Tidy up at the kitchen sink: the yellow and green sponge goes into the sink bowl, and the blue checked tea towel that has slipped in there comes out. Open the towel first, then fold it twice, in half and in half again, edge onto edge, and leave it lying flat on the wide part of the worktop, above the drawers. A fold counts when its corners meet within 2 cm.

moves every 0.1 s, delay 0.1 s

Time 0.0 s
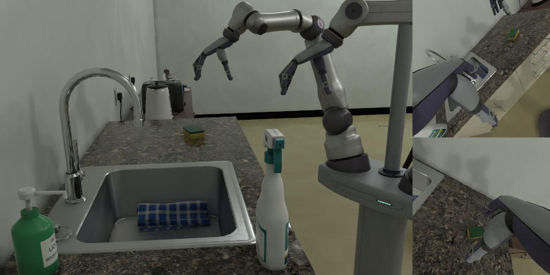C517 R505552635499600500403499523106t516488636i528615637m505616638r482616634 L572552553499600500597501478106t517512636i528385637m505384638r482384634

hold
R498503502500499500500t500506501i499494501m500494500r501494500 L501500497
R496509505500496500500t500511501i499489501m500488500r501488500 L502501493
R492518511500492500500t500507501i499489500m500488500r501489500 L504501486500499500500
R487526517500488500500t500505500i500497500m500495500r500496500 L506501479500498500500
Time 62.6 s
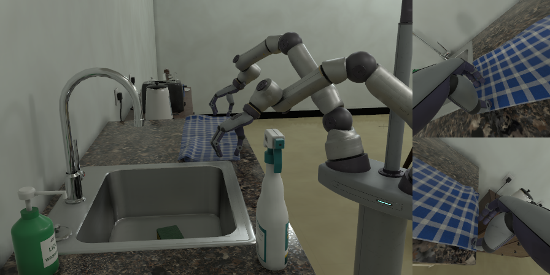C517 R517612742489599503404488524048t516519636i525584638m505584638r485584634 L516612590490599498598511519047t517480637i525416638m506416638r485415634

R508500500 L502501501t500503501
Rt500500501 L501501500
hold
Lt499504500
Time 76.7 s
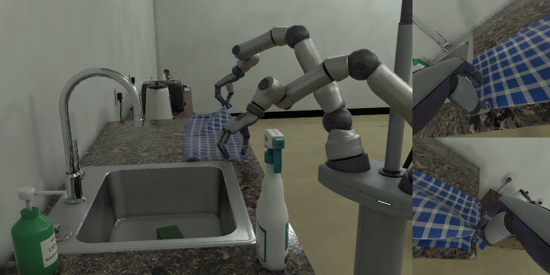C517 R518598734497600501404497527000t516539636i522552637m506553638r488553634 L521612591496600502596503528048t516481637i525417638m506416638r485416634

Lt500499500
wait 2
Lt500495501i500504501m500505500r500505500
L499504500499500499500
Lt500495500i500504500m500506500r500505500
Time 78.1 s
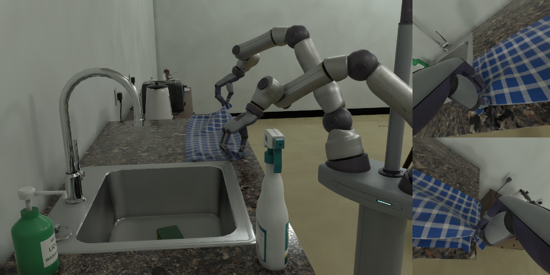C517 R518598734497600501404497527000t516539636i522552637m506553638r488553634 L520612591497600502596502527021t516471638i524434638m506432638r487430633

Lt501492499i499506499m500506499r500504500
Lt501492499i499506500m500506500r500504500
Lr500504500
Lt500499500i500505500m500505500r500504500
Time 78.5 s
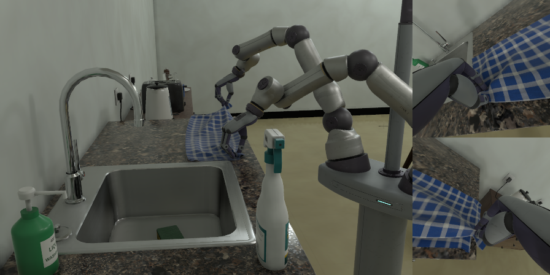C517 R518598734497600501404497527000t516539636i522552637m506553638r488553634 L520612591497600502596503527010t516465637i523439638m506438638r487434633

Li499507499r500504500
Lm500500499r500504500
Lt501491498i500505498m500503499r501506500
Lt502476493i499512495m500507497r501509500
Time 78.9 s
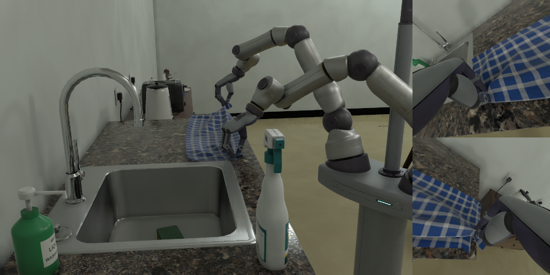C517 R518598734497600501404497527000t516539636i522552637m506553638r488553634 L520612591496600502596503527008t516466637i523444638m506439638r487439634

Lt504464485i499518491m500511495
Lt505463482i498521489m500511494
Li498522489m500509495
hold
Lt505465483i498523489m500509496
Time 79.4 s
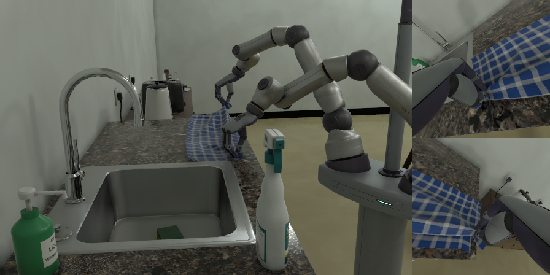C517 R518598734497600501404497527000t516539636i522552637m505553638r488553634 L520612591496600502596503527000t517459636i523444638m506444636r488447634

Lt505464483
L500503499i498524489m500510495
L500501499m500510495
L500497499t505463482i498524488
L500490499m500510495
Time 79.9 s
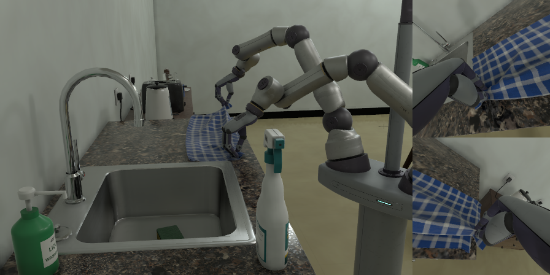C517 R518598734497600501404497527000t516539636i522552637m506553638r488553634 L520612591497600502596503527000t517460636i523444638m505445637r488448634

L500483500i498525488
L500476500
L500474500
L500478500t505462482m500510495
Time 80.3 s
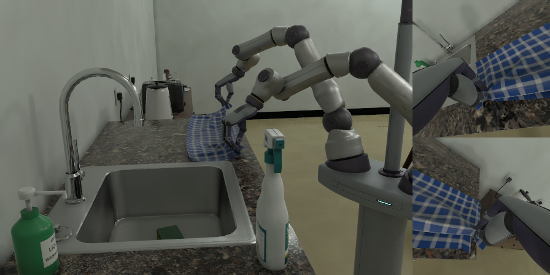C517 R518598734497600501404497527000t516539636i522552637m506553638r488553634 L520603590497600502596503528000t516460636i523444638m506445637r488448634

L501484501
L501492500
hold
Lm500511494
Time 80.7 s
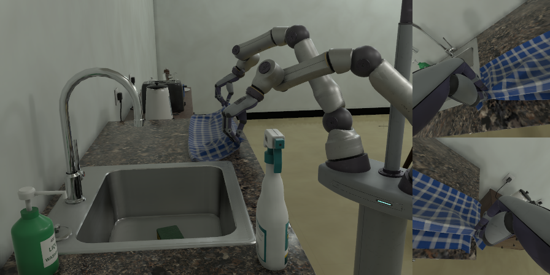C517 R518598734497600501404497527000t516539636i522552637m505553638r488553634 L521598591497600502596503527000t516459637i523444638m506445637r488448634

hold
L499501500
L499504500
L499508499
L498514499
L497519499
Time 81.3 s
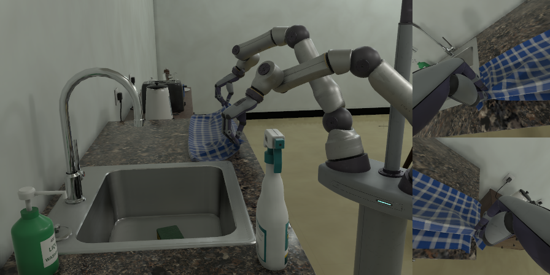C517 R518598734497600501404497527000t516539636i522552637m506553638r488553634 L520600590497600502596502528000t516459637i523444638m506445637r488448634

L497522499
L497520499
L498515499
L498510499
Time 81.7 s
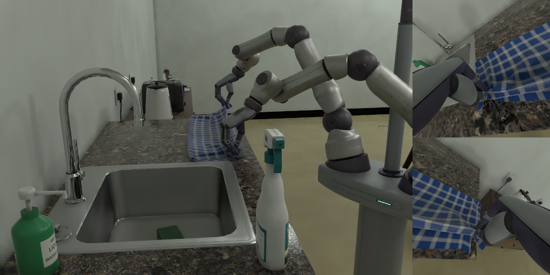C517 R518598734497600501404497527000t516539636i522552637m506553638r488553634 L519609590497600502596502527000t516459637i523444638m506445637r488448634

L499505499
hold
hold
hold
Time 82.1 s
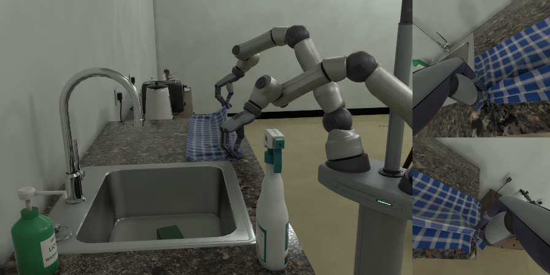C517 R518598734497600501404497527000t516539636i522552637m506553638r488553634 L518611590497600502596503528000t516459637i523444638m506445637r488448634

hold
Lt504468486i498520491m500506496r500496501
Lt501491496i500500499m500491500r499488501
Lt500515501i502481501m500478501r498475502
Lt500523501i503474500m500475501r498476500
Lt500526501i502475499m500482500r499485499
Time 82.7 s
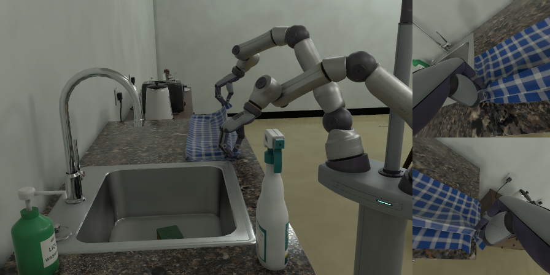C517 R518598734497600501404497527000t516539636i522552637m506553638r488553634 L519611590497600502596503528027t517470637i524428639m506425638r486425635

Lt500513499i501488498m500491499r499491498
Lt500503499
Lt500499500
hold
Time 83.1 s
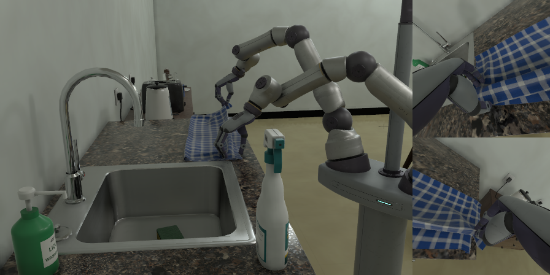C517 R518598734497600501404497527000t516539636i522552637m506553638r488553634 L519611590497600502596503527049t517482637i525416637m506417637r485416633

Lt500499500
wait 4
R499499500
R498499500
R492494501
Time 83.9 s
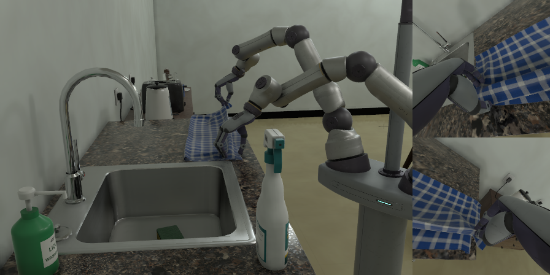C517 R518598734497600501404497527000t516539636i522552637m505553638r488553634 L519611590497600502596503527048t517481637i525416637m505416637r485416633

R484487503500500499500
R474479505 L500499500
R465473507500500499500 L500497500
R459474508501500501500 L500492500
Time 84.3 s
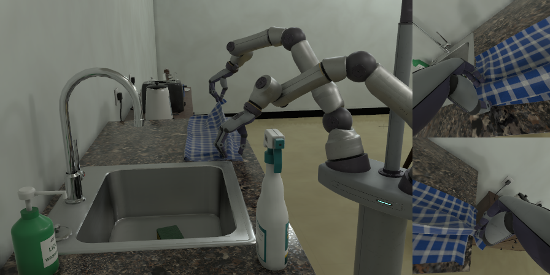C517 R509591735498600501404498527000t516539636i522552637m505553638r488553634 L519611590497600502596503527048t517481637i525416637m505416637r485416633

R457481509502500504500 L500486500
R456489509504500509500 L500482500
R455497510507500514500 L499482500
R454502510508500516500 L500485500
